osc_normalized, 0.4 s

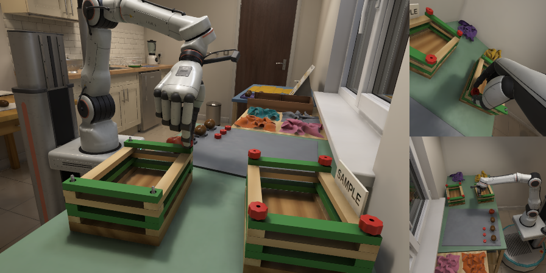R 530 -310 131, 0 0 -100, -6 -100 0, 9, tips 15 46 177, 27 90 179, 9 63 98, -14 59 88, -31 58 80. Base. Camera 689 -908 347, -18 93 -32, 98 20 4

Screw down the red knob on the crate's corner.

[0.000, 0.000, 0.000, 0.000, 0.000, 0.000, 0.86, -0.007, -0.091, 0.019, -0.024, 0.094, 0.022, 0.000, 0.000, 0.000, 0.000, 0.000, 0.000, 0.000, 0.000, 0.000, 0.000, 0.000, 0.000]
